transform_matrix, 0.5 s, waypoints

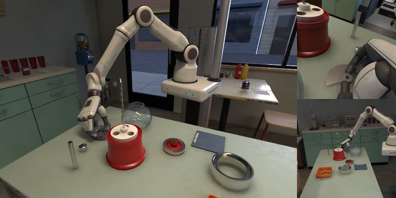R 666 -90 1, -10 38 -92, 94 35 4, 7, tips 24 45 154, 25 85 156, 9 62 101, -14 57 90, -30 56 81. Base. Camera 1019 505 450, -70 -61 -38, -65 76 -1
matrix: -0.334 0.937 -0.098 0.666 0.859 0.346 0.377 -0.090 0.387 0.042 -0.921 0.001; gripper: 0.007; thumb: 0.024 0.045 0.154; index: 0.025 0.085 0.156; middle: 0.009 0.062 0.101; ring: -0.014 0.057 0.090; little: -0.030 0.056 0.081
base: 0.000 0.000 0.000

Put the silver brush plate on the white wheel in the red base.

matrix: -0.335 0.937 -0.097 0.666 0.859 0.346 0.377 -0.090 0.387 0.043 -0.921 0.022; gripper: 0.000; thumb: 0.025 0.058 0.150; index: 0.028 0.073 0.151; middle: 0.009 0.062 0.093; ring: -0.014 0.058 0.082; little: -0.030 0.058 0.074
